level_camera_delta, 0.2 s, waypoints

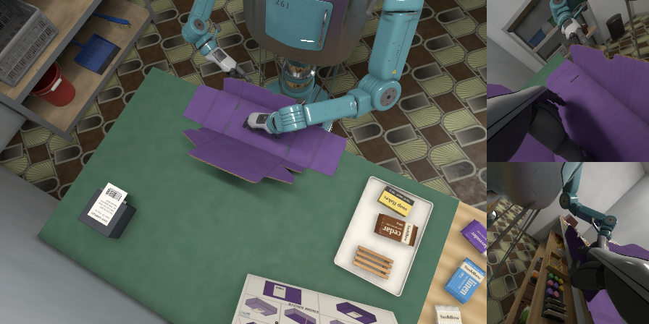R -112 993 637, 22 95 -23, 66 -32 -68, 0, tips 26 83 87, 27 143 97, 5 40 64. L -21 983 428, 0 100 -1, 93 0 -37, 73, tips 15 13 123, 15 -107 123, 6 -44 75. Base. Camera 1847, -8 95 31, 100 8 0

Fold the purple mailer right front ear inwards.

R499500499500500500500t500500500i500500500m500499501 L499501499500500500476t499486503i500507502m500500500 B500500500
